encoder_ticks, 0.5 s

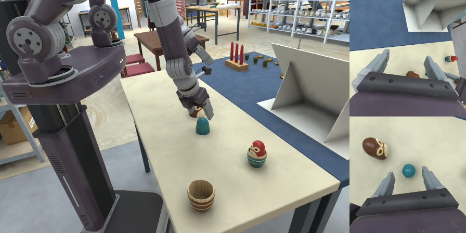R joints -16 45 23 102 118 19 21, 454 -11 90, 23 37 -90, 85 -53 0, 73. L joints 21 6 59 98 -49 -30 -135, 479 257 195, 66 -15 -73, 12 -95 30, 94. Torso joints 842. Base. Camera 509 -697 487, -19 84 -51, 98 16 -10
1871,2564,2311,3204,3390,2269,2290,73,2282,2114,2723,3160,1493,1708,513,94,842,0,0,2048

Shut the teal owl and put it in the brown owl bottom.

1858,2643,2349,3104,3448,2277,2242,73,2282,2114,2723,3160,1493,1708,512,94,842,0,0,2048
